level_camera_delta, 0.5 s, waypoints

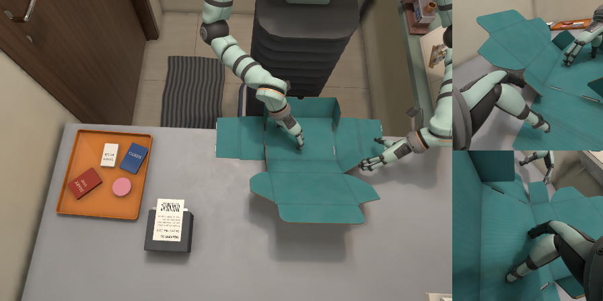R 191 915 376, 0 100 -1, 69 -1 -72, 81, tips 13 -11 103, 18 89 104, 4 90 105. L 423 873 302, -40 85 34, 62 -3 79, 81, tips 13 11 103, 17 -89 104, 4 -90 106. Base. Camera 1779, -1 94 33, 100 1 0

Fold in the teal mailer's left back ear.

R497513503505500504492t500500500i500500500m502481502 L488488497473544488500t500500500i501499500m499500499 B500500500
